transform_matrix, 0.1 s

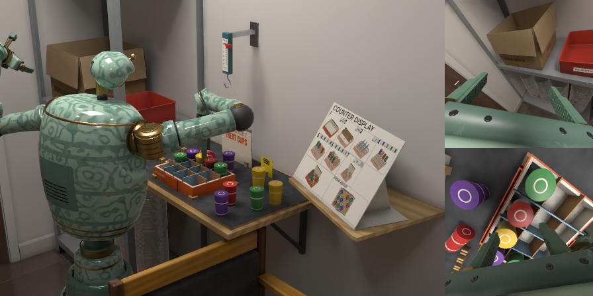R 453 -150 129, 0 1 -100, -85 -52 0, 72. L 185 631 423, 82 41 -40, 16 -83 -53, 110. Base. Camera -1296 -1654 1033, 72 59 -36, 63 -78 -1
right matrix: 0.519 -0.855 0.000 0.453 -0.855 -0.519 0.007 -0.150 -0.006 -0.004 -1.000 0.129; gripper: 0.072
left matrix: 0.555 0.159 0.817 0.185 -0.366 -0.835 0.411 0.631 0.747 -0.527 -0.405 0.423; gripper: 0.110
base: 0.000 0.000 0.000

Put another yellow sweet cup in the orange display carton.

right matrix: 0.519 -0.855 -0.001 0.467 -0.855 -0.519 0.000 -0.206 -0.001 0.001 -1.000 0.130
left matrix: 0.555 0.159 0.816 0.185 -0.366 -0.835 0.412 0.631 0.747 -0.527 -0.405 0.423
